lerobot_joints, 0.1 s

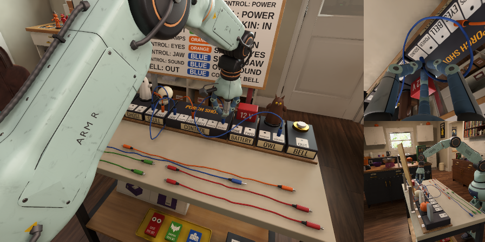R joints 15 33 74 10 55 -34, 595 -137 101, 17 5 -98, 95 25 18, 13, tips 0 -14 146, 13 7 147, -13 7 147. Torso joints 200. Base. Camera -41 -224 491, 77 30 -56, 36 -93 0
{"j1.pos": 15.0, "j2.pos": 33.0, "j3.pos": 74.0, "j4.pos": 9.6, "j5.pos": 54.5, "j6.pos": -34.4, "grip.pos": 9, "thumb_x.pos": 0.0, "thumb_y.pos": -14.0, "thumb_z.pos": 146.3, "index_x.pos": 12.6, "index_y.pos": 7.2, "index_z.pos": 146.7, "middle_x.pos": -12.5, "middle_y.pos": 7.1, "middle_z.pos": 146.8, "t1.pos": 200.0, "forward.pos": 0.0, "left.pos": 0.0, "turn_left.pos": 0.0}

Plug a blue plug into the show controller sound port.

{"j1.pos": 15.1, "j2.pos": 33.0, "j3.pos": 74.3, "j4.pos": 9.7, "j5.pos": 54.2, "j6.pos": -34.6, "grip.pos": 2, "thumb_x.pos": 0.0, "thumb_y.pos": -10.0, "thumb_z.pos": 146.4, "index_x.pos": 7.6, "index_y.pos": 4.3, "index_z.pos": 146.8, "middle_x.pos": -7.5, "middle_y.pos": 4.1, "middle_z.pos": 146.8, "t1.pos": 200.0, "forward.pos": 0.0, "left.pos": -0.1, "turn_left.pos": 0.0}
